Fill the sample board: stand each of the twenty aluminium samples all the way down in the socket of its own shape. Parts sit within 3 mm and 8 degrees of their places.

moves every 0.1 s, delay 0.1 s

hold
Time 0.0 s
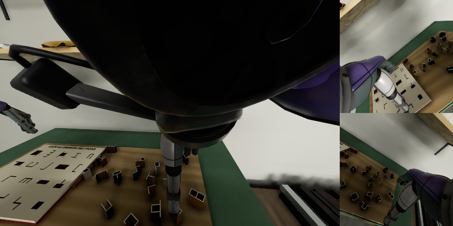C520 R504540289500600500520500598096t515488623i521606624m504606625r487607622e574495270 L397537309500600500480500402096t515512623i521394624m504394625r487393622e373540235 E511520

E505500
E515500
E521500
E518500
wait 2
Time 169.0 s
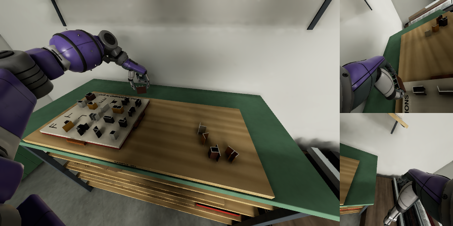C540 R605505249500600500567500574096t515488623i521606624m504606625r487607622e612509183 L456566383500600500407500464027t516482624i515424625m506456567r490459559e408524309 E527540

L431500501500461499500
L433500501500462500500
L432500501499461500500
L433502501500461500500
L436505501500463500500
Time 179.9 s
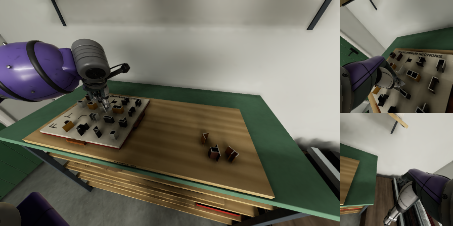C540 R605505249500600500567500574096t515488623i521606624m504606625r487607622e612509183 L427566346496600502579504438000t515457625i517445626m506456569r490459561e387529287 E527540

L430500511501476502500
L430500511501476502500
L430501511500476502500
Re500500499 L432504511500476501500e498504495
L446513509500481502500
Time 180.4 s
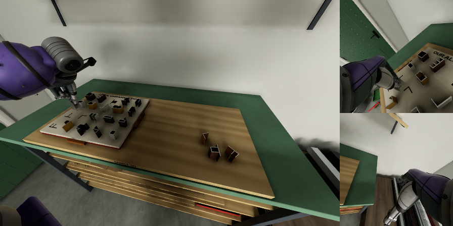C540 R605505249500600500567500574096t515488623i521606624m504606625r487607622e612509183 L391567351494600499597506477000t516457625i517445626m506456568r490459560e383530280 E527540

L463520507501488502500
L482522504501494501500
L494518502
L500511501
L501505500
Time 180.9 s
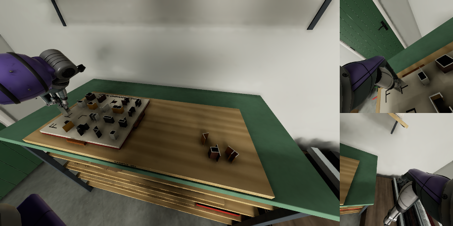C540 R605505249500600500567500574096t515488623i521606624m504606625r487607622e612509183 L381575353493600499599507489000t516457625i517445626m506456568r490459560e383531280 E527540

hold
hold
L500500500
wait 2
L500503499500501501500
L499505499500502501500
L499506499
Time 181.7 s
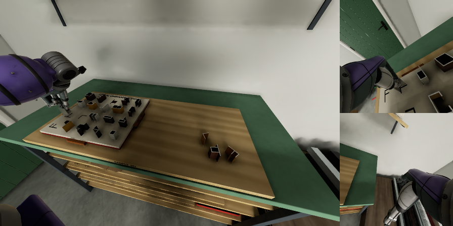C540 R605505249500600500567500574096t515488623i521606624m504606625r487607622e612509183 L381577352492600499599508487000t516457625i517445626m506456568r490459560e383531279 E527540

L500505500
L501505500
L500504500
L500504500
L500505500
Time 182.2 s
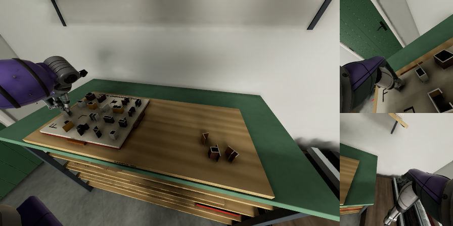C540 R605505249500600500567500574096t515488623i521606624m504606625r487607622e612509183 L381579352492600499599508487000t516457625i517445626m506456568r490459560e382531279 E527540

L500505500
L500504500
L500503500
hold
hold
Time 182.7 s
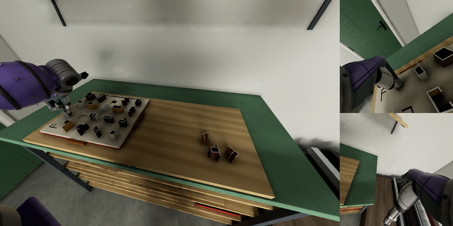C540 R605505249500600500567500574096t515488623i521606624m504606625r487607622e612509183 L381581352492600499599508487000t516457625i517445626m506456568r490459560e382531279 E527540

Lt501496499i500505498
L500501500t500499500i500502500
Lt500501500i500499500
L500501500t500501500i500499500
Lt500502500i500498500
Lt500502500i500498500
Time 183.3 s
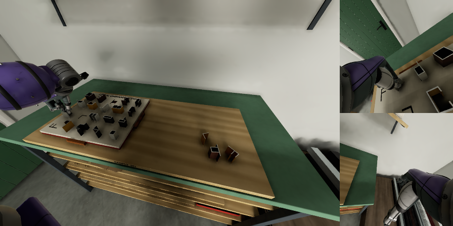C540 R605505249500600500567500574096t515488623i521606624m504606625r487607622e612509183 L381581352492600499599508487000t515459625i516443627m506456568r490459560e383531279 E527540

Lt500506500i500495500m500500501r500500501
L500495500t500507499i499496499m500500502r500501503
L500486500m500500502r500501504
L508478499500505500500m500500502r500501504
L520475498500513500500t500501500i500501500m500500502
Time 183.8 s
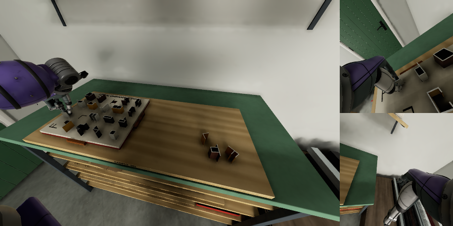C540 R605505249500600500567500574096t515488623i521606624m504606625r487607622e612509183 L381578352492600499599508486004t515466624i515439626m506456570r490460564e382531278 E527540

L540480495500524500500t500506500i500496500m500500502
L558489492499535499500t500506500i500495500m500500502e497503489
L570496490499543499500m500500502e497504490
L574499489499546499500e498505492
L573500488499546498500m500500501
